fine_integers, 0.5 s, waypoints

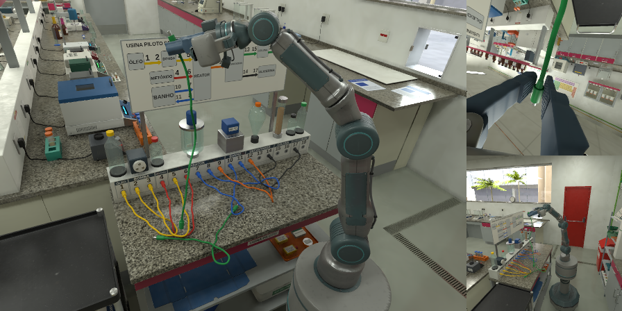R 341 513 758, 47 84 -27, -88 48 -1, 15. Base. Camera -477 642 962, 78 -30 -55, -34 -94 4
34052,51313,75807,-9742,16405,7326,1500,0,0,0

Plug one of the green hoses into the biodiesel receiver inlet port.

34048,51305,75816,-9745,16409,7324,0,-1,4,0
